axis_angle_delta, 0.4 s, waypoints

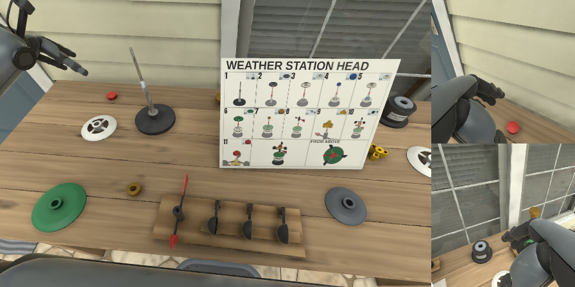R 397 -552 1123, 34 45 -82, 71 -70 -9, 96, tips 17 -13 122, 29 106 123, 6 107 125, -18 107 121. L 595 443 965, 37 -44 -82, -67 -74 9, 96, tips 17 13 122, 29 -106 123, 6 -107 125, -18 -107 121. Base. Head 5 54. Camera 123 6 1292, 58 5 -81, 9 -100 0

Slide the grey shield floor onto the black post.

right position: 0.0 0.0 0.0; rotation: -0.88 -0.46 -0.11 0.7; thumb: 0.0 0.0 0.0; index: 0.0 0.0 0.0; middle: 0.0 0.0 0.0; ring: 0.0 0.0 0.0
left position: 0.0 0.0 0.0; rotation: 0.78 -0.50 -0.39 0.2; gripper: 8.2; thumb: 0.0 0.0 0.0; index: 0.0 0.0 0.0; middle: 0.0 4.9 -2.0; ring: 0.4 4.3 -1.1
